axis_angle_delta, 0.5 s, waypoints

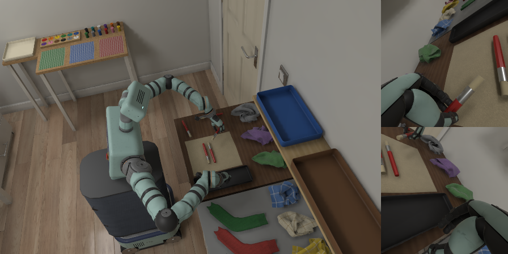R 500 -287 853, 0 -1 -100, 88 47 0, 28, tips 12 19 105, 18 60 106, 4 60 105. L 580 80 814, 1 0 -100, -70 72 -1, 9, tips 13 -27 104, 17 -48 106, 3 -48 105. Base. Camera 284 -1055 2262, 8 64 -76, 97 -22 -9

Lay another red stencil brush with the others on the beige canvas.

right position: 0.0 0.0 0.0; thumb: 0.0 0.0 0.0; index: 0.0 0.0 0.0; middle: 0.0 0.0 0.0
left position: -5.5 -6.6 0.1; rotation: -0.01 0.02 1.00 24.8; gripper: 0.0; thumb: 0.1 -1.4 -0.5; index: 0.0 0.8 -0.4; middle: 0.0 0.4 -0.2
base: 0.0 0.0 0.0
